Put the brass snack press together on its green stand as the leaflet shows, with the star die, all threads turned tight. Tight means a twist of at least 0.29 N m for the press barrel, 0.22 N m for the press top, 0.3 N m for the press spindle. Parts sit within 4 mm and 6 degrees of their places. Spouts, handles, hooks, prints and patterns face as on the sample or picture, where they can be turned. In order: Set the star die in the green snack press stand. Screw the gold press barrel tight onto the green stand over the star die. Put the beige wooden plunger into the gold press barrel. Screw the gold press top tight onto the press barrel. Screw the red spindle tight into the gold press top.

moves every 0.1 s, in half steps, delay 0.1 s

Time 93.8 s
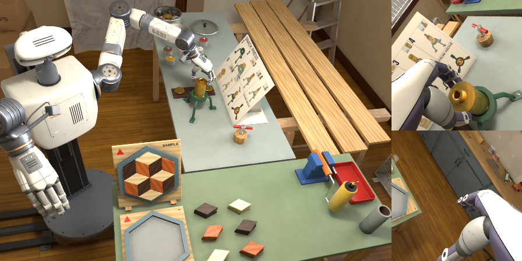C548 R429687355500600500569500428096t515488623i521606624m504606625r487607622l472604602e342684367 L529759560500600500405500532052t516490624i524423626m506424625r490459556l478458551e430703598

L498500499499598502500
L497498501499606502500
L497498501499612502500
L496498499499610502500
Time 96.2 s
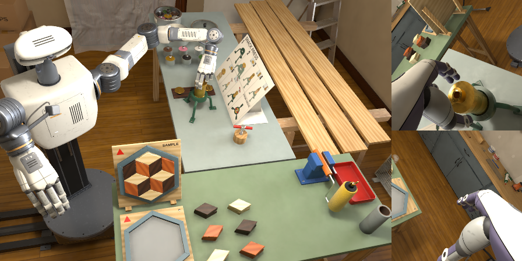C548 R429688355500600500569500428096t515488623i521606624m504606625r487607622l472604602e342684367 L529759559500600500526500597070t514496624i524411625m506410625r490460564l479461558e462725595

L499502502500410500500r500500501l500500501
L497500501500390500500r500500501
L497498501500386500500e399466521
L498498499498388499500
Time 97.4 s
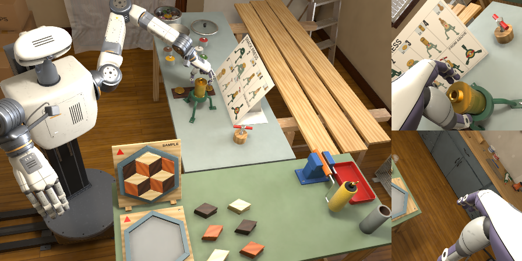C548 R428688355500600500569500428096t515488623i521606624m504606625r487607622l472604602e342684367 L528759559499600500401499487069t515495624i524411625m506411625r490460566l479461559e432694594

L511442495500460500500t500490500i500510500m500510500e531514504
L529442476499464502500t500487500i500512500m500512500
L549460456499464502500t500488500i500512500m500512500
L564482445500464500500t500499500i500501500m500501500
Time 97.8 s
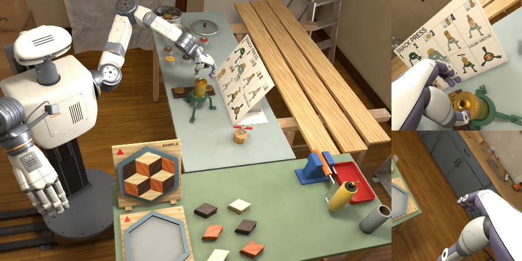C548 R428687355500600500569500428096t515488623i521606624m504606625r487607622l472604602e342684367 L533748556500600500409500458050t515486624i524421625m506421625r490460566l479461559e439696594

L569498441500462500500t501490499i500505499m500505499r500500499l500500499
L569506441500462500500t500498500i500504500m500505500r499500500l501500500
L567512441500464500500t500497500m500504500r500500501
L568516440500464500500t500497500i500502500m500501500r500500501
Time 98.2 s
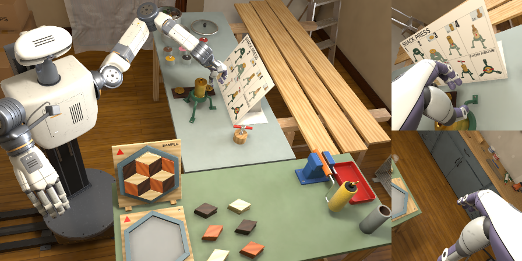C548 R429688355500600500569500428096t515488623i521606624m504606625r487607622l472604602e342684367 L547747543500600500424500435038t515479624i524426625m506426625r490460565l479461559e464696586

L562518445500466500500t501484497i499507499m500506498r500499498l500500498
L544516460500474500500t500499500i500501500m500501500r500500499l499500500
L530512474501482498500m500500501r500500501l500500501
L521508483501486498500r500500501
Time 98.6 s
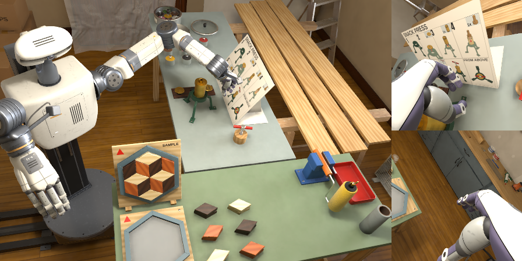C548 R429688355500600500569500428096t515488623i521606624m504606625r487607622l472604602e342684367 L558751533499600500440500420028t515473623i523430625m506430624r490460565l478461558e486709576

L521508483500486500500
L526508479500486500500e519452462
L536514469500482500500e519416440
L543520459500476500500e526406412
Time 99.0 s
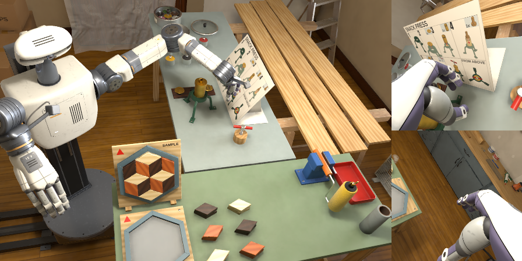C548 R429687355500600500569500428096t515488623i521606624m504606625r487607622l472604602e342684367 L563753530499600500449500414035t515478624i524428625m506428625r490460566l479461560e492709569

L549526453500472500500e535426391
L555532451500468500500e542462381
L558544450498464499500
L554556452501462498500
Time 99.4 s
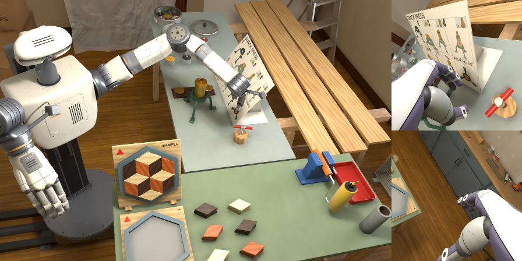C548 R428688355500600500569500428096t515488623i521606624m504606625r487607622l472604602e342684367 L574759520499600500470500405035t515479624i524428625m506428625r490460566l479461560e499694547

L544560464501464498500
L525558478500472500500
L509546494498480499500
L500524500
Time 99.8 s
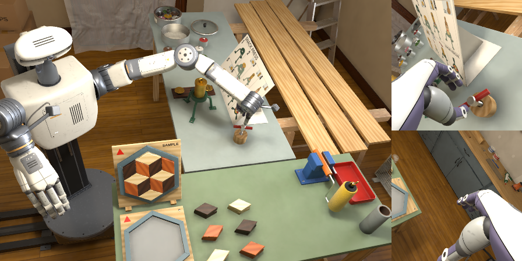C548 R429688355500600500569500428096t515488623i521606624m504606625r487607622l472604602e342684367 L582771513499600500493500400036t515479624i524428625m506428625r490460566l479461560e508701526

hold
L499498502500500500500
hold
hold
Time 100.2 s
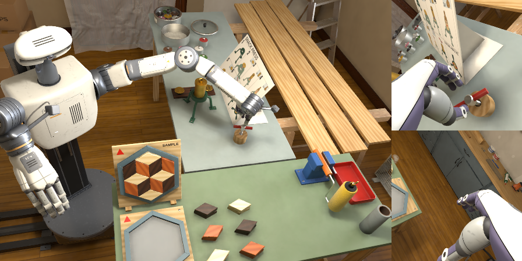C548 R429688355500600500569500428096t515488623i521606624m504606625r487607622l472604602e342684367 L582772513500600500496500400036t515479624i524428625m506428625r490460566l479461560e509703524

L502528501
L501552503500502500500
L501554503
L500538500t500495500i500505500m500505500
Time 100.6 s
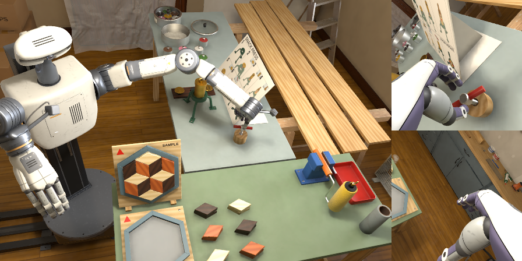C548 R429688355500600500569500428096t515488623i521606624m504606625r487607622l472604602e342684367 L582779513500600500495500400036t515479624i524428625m506428625r490460566l479461560e510705524

L500520500
L500508500i500505500m500505500
Lt500496500i500505500m500505500
Lt500497500i500505500m500505500
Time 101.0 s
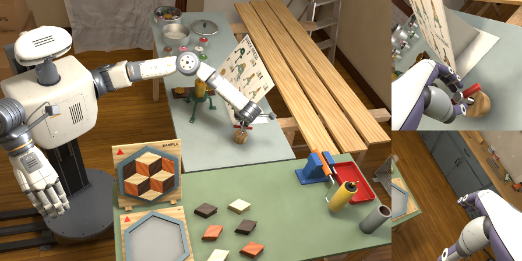C548 R429688355500600500569500428096t515488623i521606624m504606625r487607622l472604602e342684367 L582783513500600500495500400026t515474624i524433625m506433625r490460566l479461560e510708523

Lt500497500i500505500m500505500
Lt500496500i500505500m500505500
Li500505500m500505500
Lt500501500i500505500m500501500
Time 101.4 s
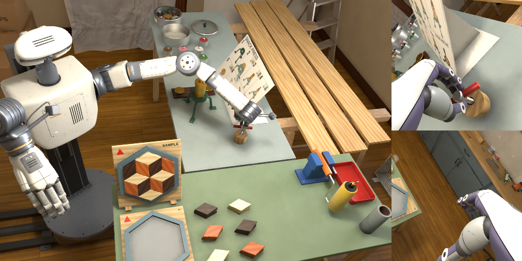C548 R429688355500600500569500428096t515488623i521606624m504606625r487607622l472604602e342684367 L582783513500600500495500400017t515471624i524439626m506438626r490460566l479461560e510708523

Lt500499500i500501500m500502499
Lt501488497i499504498m500506497r500500499l500500499
L500496500t502477493i498507497m500510496r500500497l500500497
L500476500i498508497l501500497
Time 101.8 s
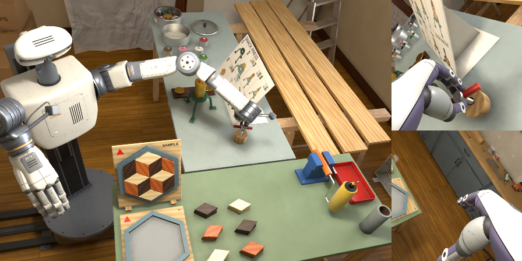C548 R429688355500600500569500428096t515488623i521606624m504606625r487607622l472604602e342684367 L582783513500600500495500400015t515471624i524441625m506440625r490460566l479461559e510708523

L500450500i498509497m499511496r500500497
L497434501500504500500m499511495r500500497l501499497
L496428502500512500500t502479493i499510496m499512494
L489418509500524500500t502476492i499511496m499513494r500500497
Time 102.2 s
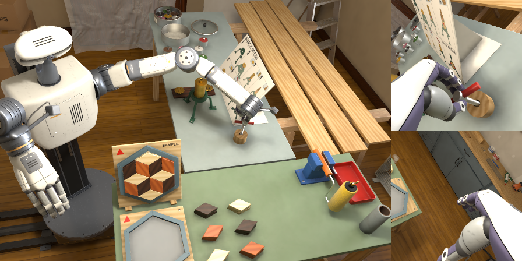C548 R429688355500600500569500428096t515488623i521606624m504606625r487607622l472604602e342684367 L582773513500600500492500400014t515469624i523441625m506440626r490460562l479460556e509704525

L480408518500534500500t502474490i498513495m499514493r500500497l500500498
L466408528500538500500t503472489l500500498
L458414537500538500500m499515493r500499497l500500498
L451422544500540500500l500499498
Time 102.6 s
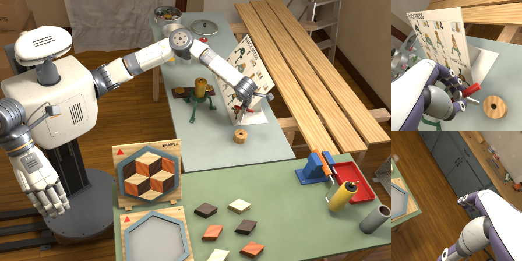C548 R429688355500600500569500428096t515488623i521606624m504606625r487607622l472604602e342684367 L577755518500600500469500405013t515469624i524442625m506440626r490460559l479460553e502694539

L447428546500540500500
L447440546500536500500
L451448544500532500500r499499499l500499499
L453454541500528500500
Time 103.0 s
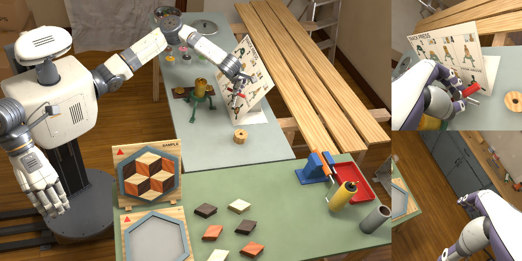C548 R429688355500600500569500428096t515488623i521606624m504606625r487607622l472604602e342684367 L566741527500600500444500417013t515469624i524442625m506440626r490459557l479459551e492694561

L454458539502528501500e453518562
L454462539502528501500e438484552
L448460544500530500500e416460552
L437458554500534500500e399466559
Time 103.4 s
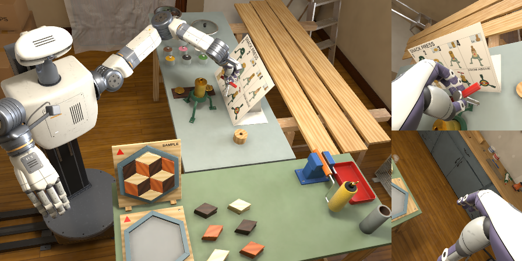C548 R429688355500600500569500428096t515488623i521606624m504606625r487607622l472604602e342684367 L556733536500600501428500431013t515469624i524442625m506440626r490458556l478458551e481698575

L428462563500536500500e391486564
L425468567500538500500e391512564
L426478566500538500500e395532559
L426490566499540502500
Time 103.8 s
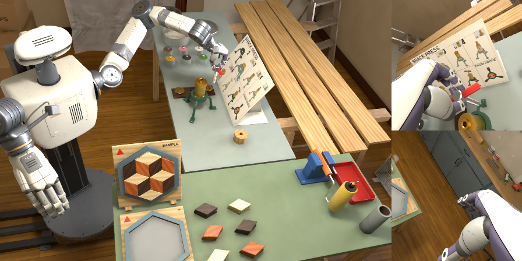C548 R429688355500600500569500428096t515488623i521606624m504606625r487607622l472604602e342684367 L541726549500600501412500453013t515469624i524442625m506440626r490458556l478458551e459695588

L436506555499536502500
L457526538500530500500
L478530519500520500500
L494516505
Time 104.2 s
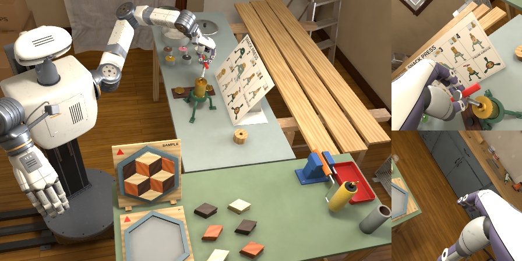C548 R428687355500600500569500428096t515488623i521606624m504606625r487607622l472604602e342684367 L529729559500600500403500475013t515469624i524442625m506440626r490458556l478458551e440704597

L500502500500502500500
hold
hold
L497508501502496497500t502473489r500499500
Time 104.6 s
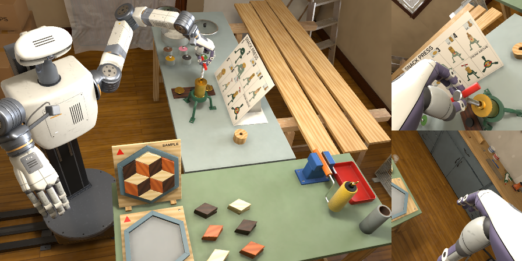C548 R429688355500600500569500428096t515488623i521606624m504606625r487607622l472604602e342684367 L529730559500600500403500478013t515469624i524442625m506440626r490458556l478458551e438706598

L496518499503494495500
L497522498
L498522499501498498500
L500518500
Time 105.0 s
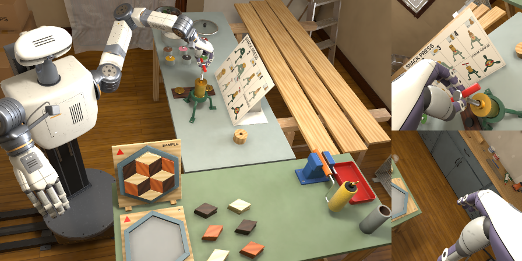C548 R429688355500600500569500428096t515488623i521606624m504606625r487607622l472604602e342684367 L529734559502600502403503475013t515468624i524442625m505440626r490457556l478458551e436706598

L502510501
L500506500
L500506500
hold
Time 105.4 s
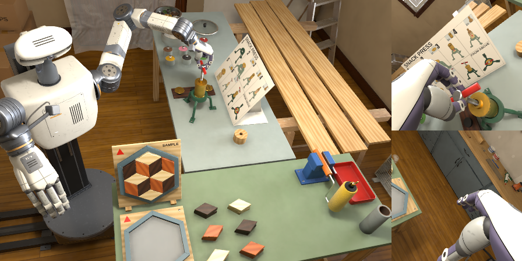C548 R429688355500600500569500428096t515488623i521606624m504606625r487607622l472604602e342684367 L529736559502600502403503475013t515468624i524442625m505440626r490457556l478458551e436706598

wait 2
L499502502t501480493i498510497m500511495
L499502502499500502500t500493498i499503499m500504498
Lt500501500i500499500m500499500
L499504502t500503500i500497500m500497500
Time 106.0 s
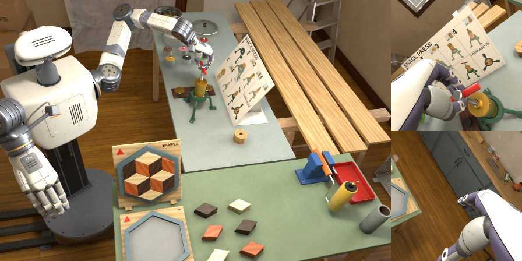C548 R429688355500600500569500428096t515488623i521606624m504606625r487607622l472604602e342684367 L529736559502600501403503475013t515469624i524441626m506439626r490457556l478458551e436707598

L498504503t500505500i500495500m500495500
L498504503499500502500t500516499i501483499m500485499r500501502l500502504
Lt500526499i501469498m500476499r500502506l500501503
L500502500499500502500t500528500i499466499m500472500r500501504l501502506
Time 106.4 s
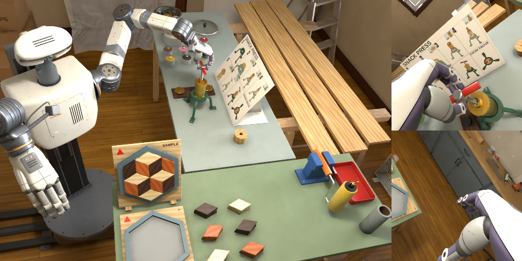C548 R429688355500600500569500428096t515488623i521606624m504606625r487607622l472604602e342684367 L528737560501600501403502475026t515475624i524435625m506433626r490458557l478458551e436707598

L500502500i499479500m501479500r500501503l500500503
Lr500500502l500500503
L499502502499500502500l500500502
L499502504r500500502
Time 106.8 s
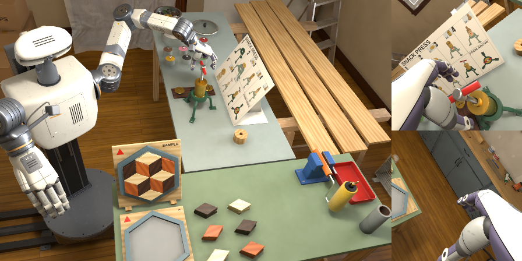C548 R429688355500600500569500428096t515488623i521606624m504606625r487607622l472604602e342684367 L528737560501600500403501475083t515502624i524403625m506405625r490459562l478460556e436707598

L499502516r500500502
L500500529r500500502l501500501
L512500540r500500502
L527500542r500500502
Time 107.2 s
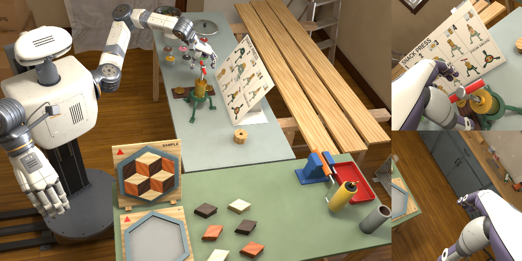C548 R429688355500600500569500428096t515488623i521606624m504606625r487607622l472604602e342684367 L528738563500600500403500475085t515503624i524403625m507404625r490459564l478460558e434707599

L547502537l500501501
L564502524
L570502500
L567502473
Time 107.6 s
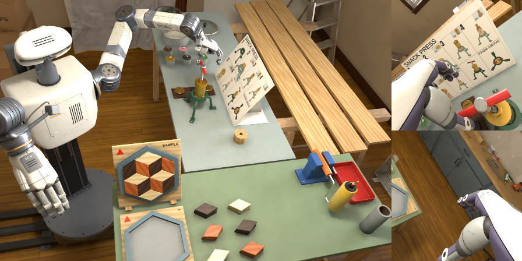C548 R429687355500600500569500428096t515488623i521606624m504606625r487607622l472604602e342684367 L537738570500600500403500475087t514505624i524403625m507404625r490459566l479461559e439708598

L549502446t503496501
L521502430t506496501
L484500428t507497501
L452500443t509499501
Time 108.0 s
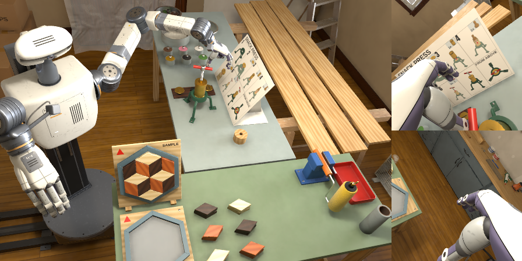C548 R429687355500600500569500428096t515488623i521606624m504606625r487607622l472604602e342684367 L547738562499600500403499475083t510502624i524403625m507404625r490459566l478461560e451707595

L429500483t508503501
L428500524t506506500e430506518
L454500561t502508499e435516517
L489502580t498507499
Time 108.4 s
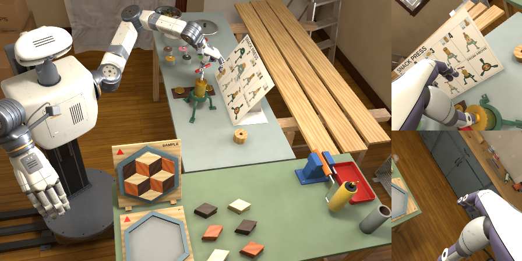C548 R429688355500600500569500428096t515488623i521606624m504606625r487607622l472604602e342684367 L535738557500600500403500475080t521498626i524403625m507404625r490459566l478461560e443707597

L535502570t494506499
L568502542t493503499
L579504498t492499500
L566504456t493494500
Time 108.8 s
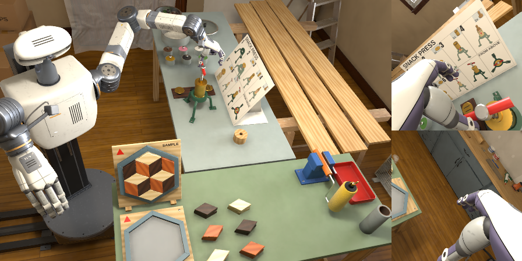C548 R428687355500600500569500428096t515488623i521606624m504606625r487607622l472604602e342684367 L540739570500600500403500474091t520510623i524403625m507404625r490459566l478461560e442709598

L528502427t497491501
L486502421t501491502
L445500443t506494502
L422500476t508500501
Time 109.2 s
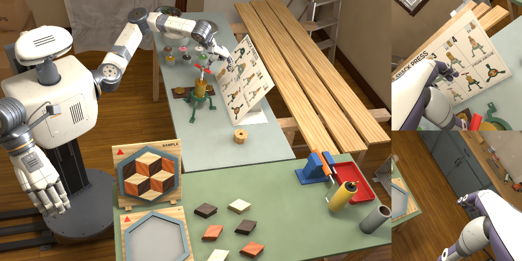C548 R429688355500600500569500428096t515488623i521606624m504606625r487607622l472604602e342684367 L546739559500600500403500475082t507500624i524403625m507404625r490459566l478461560e452708595

L425500524t508504500
L448500562t504508499
L490502578t499508499
L534504571t495508499e506512502
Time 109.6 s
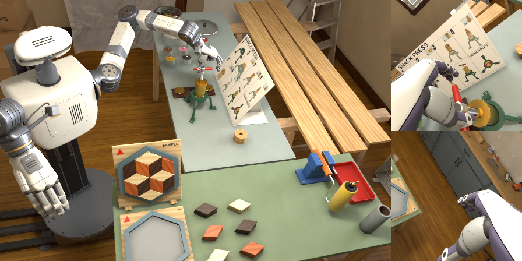C548 R428688355500600500569500428096t515488623i521606624m504606625r487607622l472604602e342684367 L533739561500600500403500475079t521498625i524403625m507404625r490459566l478461560e439707598

L568504539t494504499e548506494
L579504501t493499500e571506488
L555502487t495495501e554502488
L522500493t498494501
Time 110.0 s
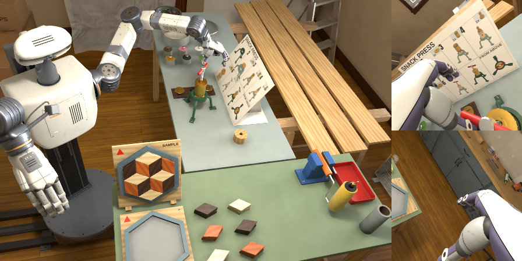C548 R428687355500600500569500428096t515488623i521606624m504606625r487607622l472604602e342684367 L544740570500600500403500475091t515509623i524403625m507404625r490459566l478461560e446709597

Lt501494501
Lt503494501
Lt503495501
L501502498t503496501
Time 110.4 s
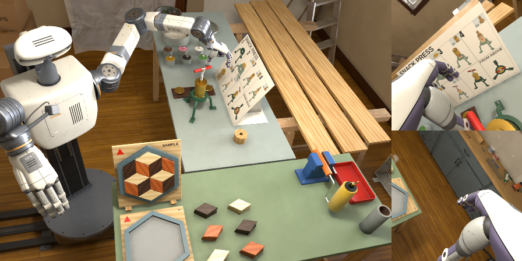C548 R428687355500600500569500428096t515488623i521606624m504606625r487607622l472604602e342684367 L547740569500600500403500475086t512504624i524403625m507404625r490459566l478461560e449709597

L505502479t504496501
L510502446
L495502426t505497501
L460504427t505500500
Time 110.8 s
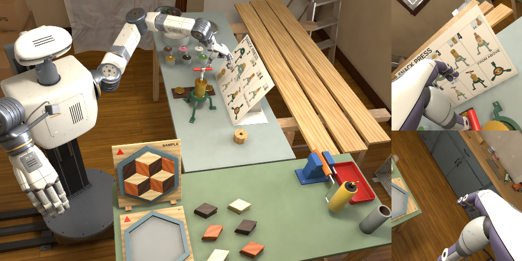C548 R428687355500600500569500428096t515488623i521606624m504606625r487607622l472604602e342684367 L548740565500600500403500475081t512500625i524403625m507404625r490459566l478461560e451709596

L432502461t506502500
L419500508t506505500
L437500549t503508499
L475500575t499509499
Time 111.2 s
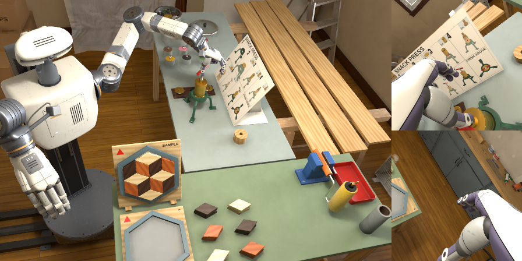C548 R429688355500600500569500428096t515488623i521606624m504606625r487607622l472604602e342684367 L537740557500600500403500475077t519496625i524403625m507404625r490459566l478461560e444708597

L521502575t495508499
L561504556t493505499
L576504516t492501499
L574504470t492496500e579504484
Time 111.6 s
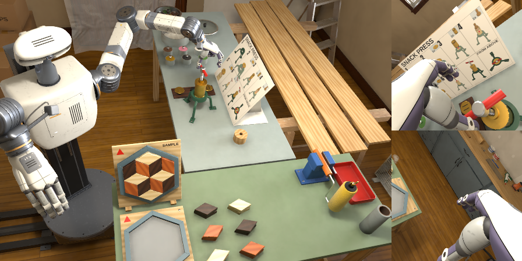C548 R428688355500600500569500428096t515488623i521606624m504606625r487607622l472604602e342684367 L538740570500600500403500474091t520509623i524403625m507404625r490459566l478461560e441709598

L543502437t496493501
L502502419t500493501
L459500433t504494502
L428502463t509499502
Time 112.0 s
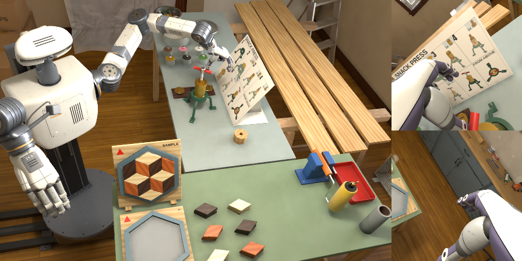C548 R429688355500600500569500428096t515488623i521606624m504606625r487607622l472604602e342684367 L547741561500600500403500475084t506502623i524403625m507404625r490459566l478461560e452709596

L421500509t509503501
L436500551t506508499
L475500575t501509498
L523502576t497508498
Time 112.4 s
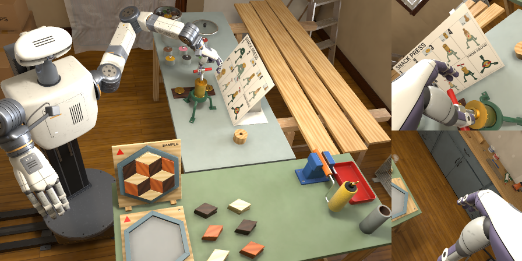C548 R428688355500600500569500428096t515488623i521606624m504606625r487607622l472604602e342684367 L534741560500600500403500475079t520497626i524403625m507404625r490459566l478461560e441709598

L559504552t494505499
L577504511t493500500
L569504467t493497500e576502484
L542504432t497495501e566504485
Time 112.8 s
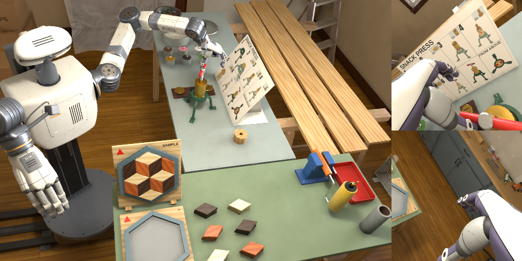C548 R428687355500600500569500428096t515488623i521606624m504606625r487607622l472604602e342684367 L543742570500600500403500475091t516509623i524403625m507404625r490459566l478461560e445709598

L500502422t501494501
L455502435t505495502
L428500468t508498501
L417498511t508503500
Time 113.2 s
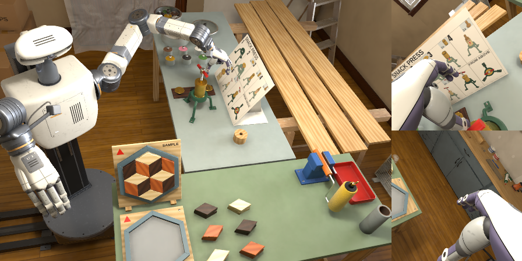C548 R429688355500600500569500428096t515488623i521606624m504606625r487607622l472604602e342684367 L545742557500600500403500475080t509499624i524403625m507404625r490459566l478461560e452709596

L435500545t505507499
L466502564t500508499
L499502562t497507499
L518502548t495505499
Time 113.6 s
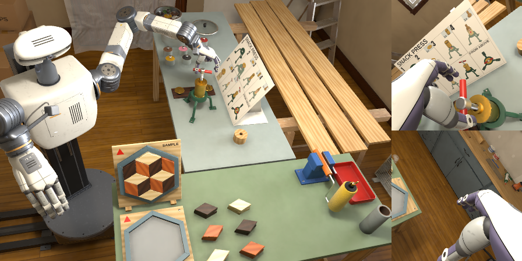C548 R428688355500600500569500428096t515488623i521606624m504606625r487607622l472604602e342684367 L532742563501600500403501475083t521501625i524403625m507404625r490459566l478461560e438710599

L523502530t494502500
L521500519t493499500
L519500515t491494501
L517500514t490489502
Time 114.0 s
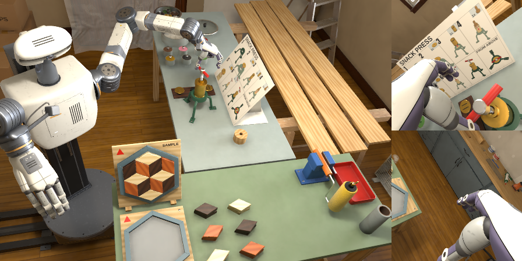C548 R428688355500600500569500428096t515488623i521606624m504606625r487607622l472604602e342684367 L536742570500600500403500474095t521513622i524403625m507404625r490459566l478461560e438710599

L515500513t489487502
L515502510t488484502
Lt487481502
L510500510t487478502
